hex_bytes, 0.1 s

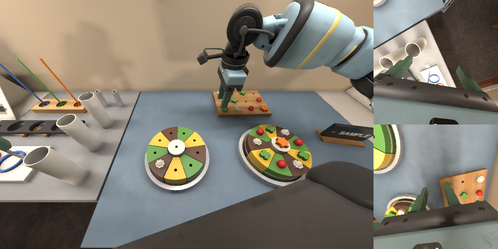R 125 278 346, -1 100 0, -2 0 100, 41. L -363 187 68, 1 100 -1, -62 0 -79, 110. Base. Head -16 50. Camera 381, 0 77 64, 100 0 0

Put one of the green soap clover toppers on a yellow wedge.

7168F48177FD7F57F1A10800800800800800800000800800800800800
